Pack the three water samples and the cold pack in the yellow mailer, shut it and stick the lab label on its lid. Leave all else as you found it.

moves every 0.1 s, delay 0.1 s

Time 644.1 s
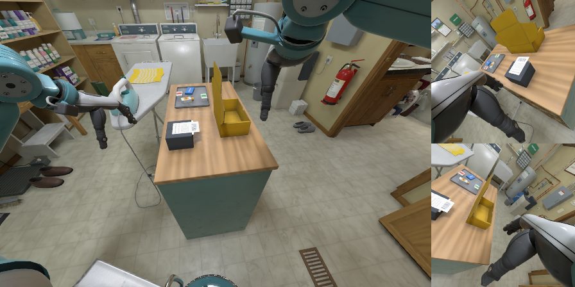C544 R531540330500600500527500596096t515488623i521606624m504606625e589507274 L430566334500600500473500404096t515512623i521394624m504394625e378563276 E516544

hold
R500497500e498503503 L500497500
R499490499e498505504 L500490499e497487496
R499482498e496502504 L500482499e495476494
R500476498e494497503 L499476499e494468494
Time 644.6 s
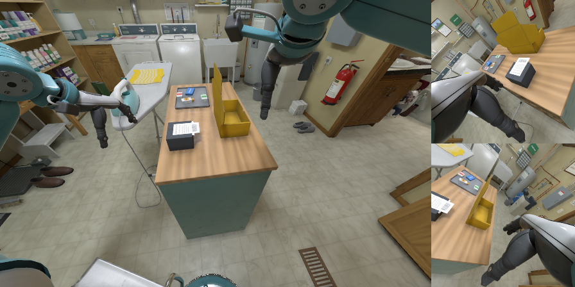C544 R531539331500600500527500596096t515488623i521606624m504606625e588512277 L430565335500600500473500404096t515512623i521394624m504394625e378561277 E516544

R500472499e493494502 L500472499e494464495
R500475500e493492501 L500474500e495467495
R500479500e494491500 L500478501501500500500e496471494
R500480501e494492500 L500480501e497472495
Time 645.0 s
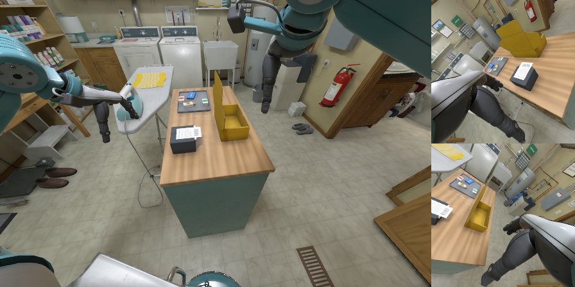C544 R532538334500600500527500596096t515488623i521606624m504606625e586518281 L431564339500600500473500404096t515512623i521394624m504394625e377556278 E516544

R500481501e493493500 L500481500e497473495
R500483501e493496501 L501483501e497474495
R500489501e494500501 L501488501e498478495
R500496501e494506502 L500495501499500500500e498487496
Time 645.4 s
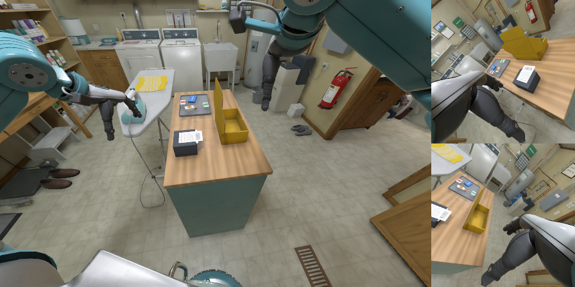C544 R533539337500600500527500596096t515488623i521606624m504606625e584525284 L432565342500600501473500404096t515512623i521394624m504394625e376553279 E516544

R500500501e496506502 Le499496498
hold
hold
hold
